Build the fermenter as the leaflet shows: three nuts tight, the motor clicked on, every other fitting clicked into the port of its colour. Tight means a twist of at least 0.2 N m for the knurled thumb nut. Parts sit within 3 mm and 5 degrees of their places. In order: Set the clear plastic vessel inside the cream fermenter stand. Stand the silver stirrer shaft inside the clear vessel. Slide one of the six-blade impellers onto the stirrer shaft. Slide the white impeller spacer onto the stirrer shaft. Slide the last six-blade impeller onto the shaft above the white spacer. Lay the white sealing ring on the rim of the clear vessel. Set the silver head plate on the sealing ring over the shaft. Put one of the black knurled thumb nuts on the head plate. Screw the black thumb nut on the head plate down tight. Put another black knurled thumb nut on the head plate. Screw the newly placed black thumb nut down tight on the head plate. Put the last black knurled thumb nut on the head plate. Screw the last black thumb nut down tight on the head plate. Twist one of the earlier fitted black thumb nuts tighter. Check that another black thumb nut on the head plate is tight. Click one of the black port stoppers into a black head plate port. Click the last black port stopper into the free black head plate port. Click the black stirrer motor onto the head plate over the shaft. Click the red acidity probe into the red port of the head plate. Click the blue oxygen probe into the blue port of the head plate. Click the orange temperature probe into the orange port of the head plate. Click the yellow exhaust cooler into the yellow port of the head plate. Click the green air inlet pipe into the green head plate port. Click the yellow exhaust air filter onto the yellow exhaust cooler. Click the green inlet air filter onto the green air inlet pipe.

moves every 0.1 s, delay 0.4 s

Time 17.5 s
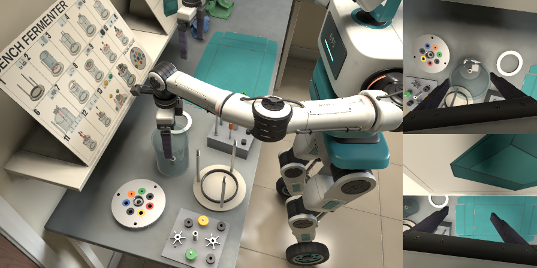C551 R492689506500600500542500591128e555627547 L475710413500600500503500600121e537638371

L500482500
L500469500
L500459500500499501500
L500452500500497501500
L502451499500495500500
L504449498500492500500
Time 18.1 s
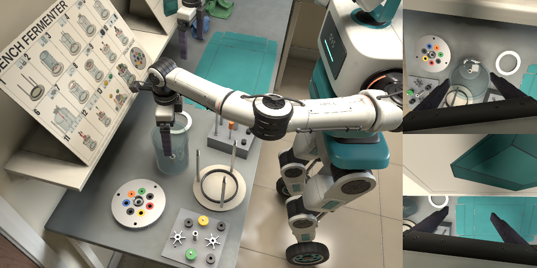C551 R492689506500600500542500591128e555627547 L475704413500600500503500600121e537635370

L506448496500488500500
L510449493500486500500
L516452490500485500500e511473489
L525460482500485500500
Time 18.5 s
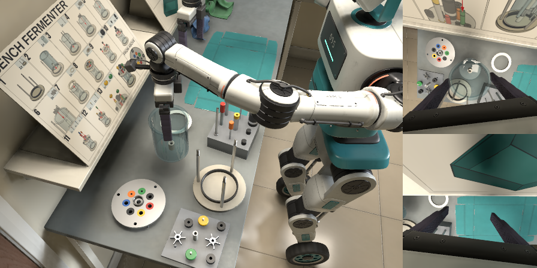C551 R492689506500600500542500591128e555627547 L475682412500600500495500600121e538625372

L533471477500485500500
L539484473501485500500
L543493472501485500500
L545496473500486499500
